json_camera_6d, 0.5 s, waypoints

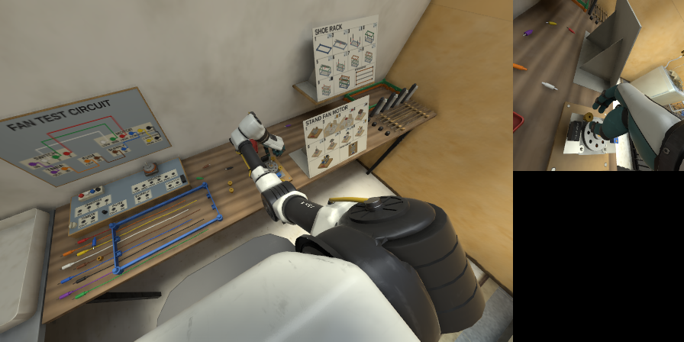R 79 -85 825, 0 58 82, 98 -15 11, 24, tips 14 27 125, 24 66 125, 6 66 125, -10 40 66, -21 39 59. Base. Head -29 55. Camera 1553, 0 -57 -82
{"arm": {"position": [0.079, -0.085, 0.825], "rotation": [-0.184, -0.802, 0.568, 0.983, -0.149, 0.109], "gripper": 0.024, "thumb": [0.014, 0.027, 0.125], "index": [0.024, 0.066, 0.125], "middle": [0.006, 0.066, 0.125], "ring": [-0.010, 0.040, 0.066], "little": [-0.021, 0.039, 0.059]}, "base": [0.000, 0.000, 0.000], "head": [-0.507, 0.958]}

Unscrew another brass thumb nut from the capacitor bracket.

{"arm": {"position": [0.082, -0.066, 0.854], "rotation": [-0.116, -0.809, 0.576, 0.993, -0.093, 0.070], "gripper": 0.024, "thumb": [0.015, 0.027, 0.125], "index": [0.023, 0.067, 0.125], "middle": [0.006, 0.066, 0.125], "ring": [-0.010, 0.040, 0.066], "little": [-0.021, 0.039, 0.060]}, "base": [0.000, 0.000, 0.000], "head": [-0.508, 0.958]}
